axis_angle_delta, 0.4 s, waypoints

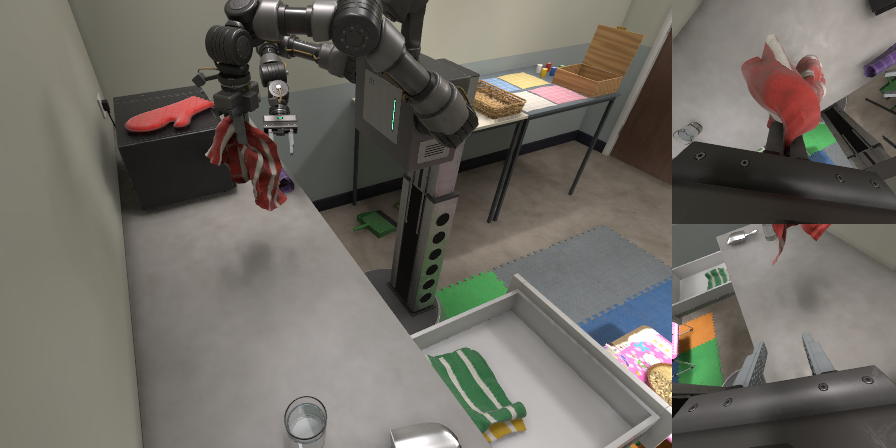R 430 -108 1112, 25 76 -60, 96 -28 5, 50. L 594 133 1304, 0 0 -100, -76 -65 0, 4. Camera 767 1015 1739, -33 -70 -63, -90 43 0

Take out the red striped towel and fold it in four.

right position: 1.1 4.7 -0.4; rotation: 0.76 -0.28 -0.59 15.9
left position: 0.3 -0.9 0.5; rotation: -0.02 -0.01 1.00 10.3; gripper: 0.0
